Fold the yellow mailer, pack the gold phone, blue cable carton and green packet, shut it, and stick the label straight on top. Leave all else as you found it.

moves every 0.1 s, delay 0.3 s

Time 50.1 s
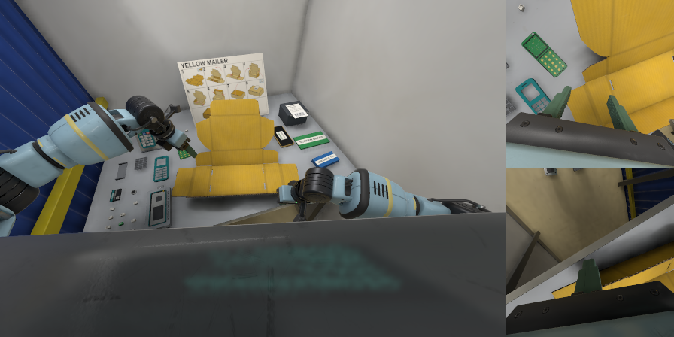C553 R529643319473593525404474493000e616592277 L442620359516596524583500444067e385566285

L513506495505526509500
L514507494505527510500
L514508494505527510500
L513508494505526510500e505496505
L513507494504526510500
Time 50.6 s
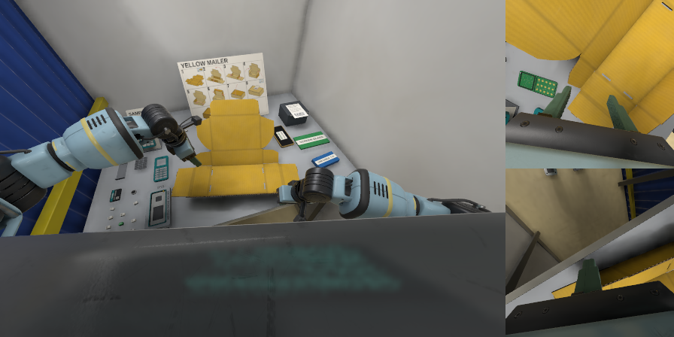C553 R529643319473593525404474493000e616592277 L449624356512596526543519412067e387566287

L514506494504527510500
L514508494504527510500
L513508494503526510500
L513508495503526511500
L513508494503527511500
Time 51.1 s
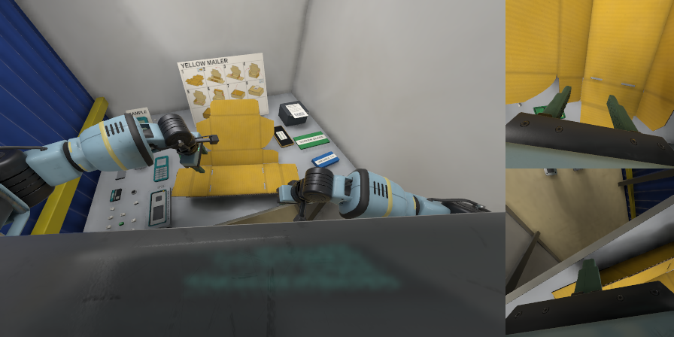C553 R529643319473593525404474493000e616592277 L457628352508595530490531405067e390565290

L514507494503527511500
L514507494503526511500
L513508495503526511500
L513509495502526512500
L513508494502526512500
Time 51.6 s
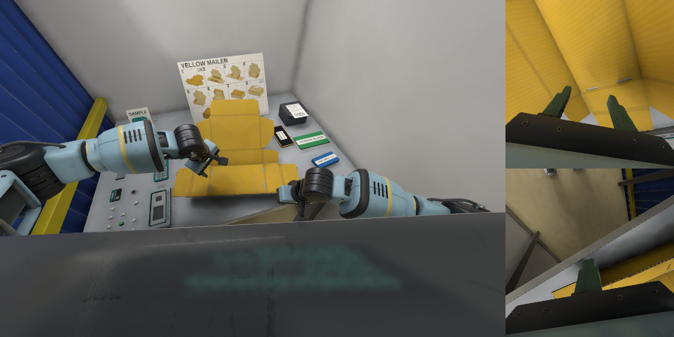C553 R529643319473593525404474493000e616592277 L464632349505594532439528426067e395564293

L513508494502526512500
L514508494502526512500
L513508495501525511500
L511507496501521510500
L508505497501515508500
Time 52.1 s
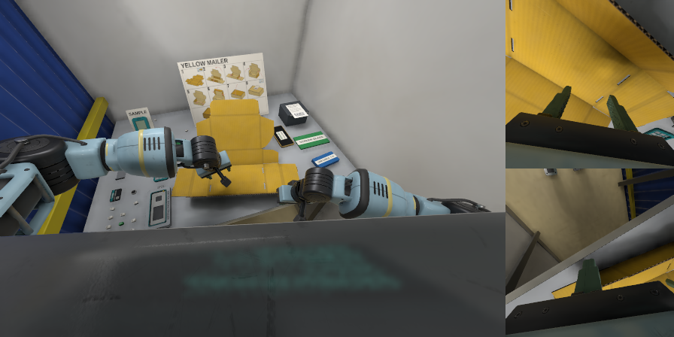C553 R529643319473593525404474493000e616592277 L471637346500593536406513467067e402563298

L504503498500508504500
L501501499
hold
hold
hold
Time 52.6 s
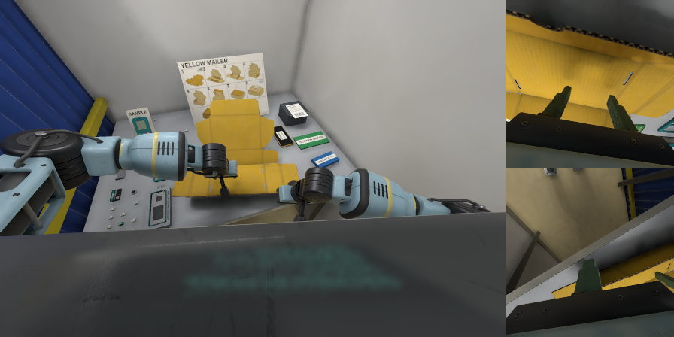C553 R529643319473593525404474493000e616592277 L476640344498593537400500496067e408562301

hold
R500499500 L500499500
L500498500
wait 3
L500511500
L500520500
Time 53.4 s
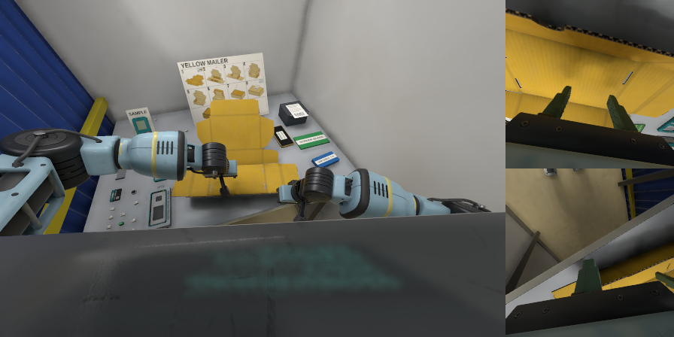C553 R529642319473593525404474493000e616592277 L476639344498593537400500496067e408562301

L500517500
L500508501501500500500
L500505499
L500505499
L500505499
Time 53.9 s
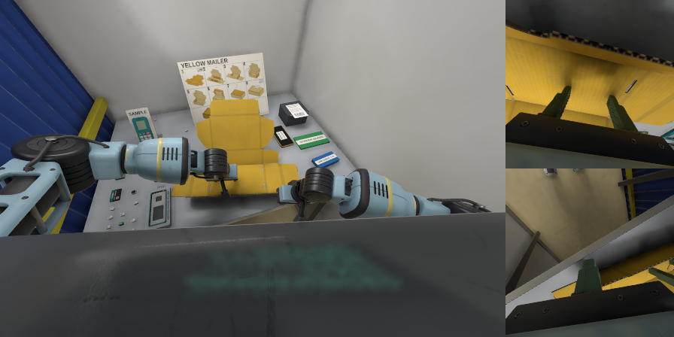C553 R529642319473593525404474493000e616592277 L476645344498593537400500495067e409565300

hold
hold
R502502515499499500500 L500508499
R504504529 L500510499
R502502534
R499500532
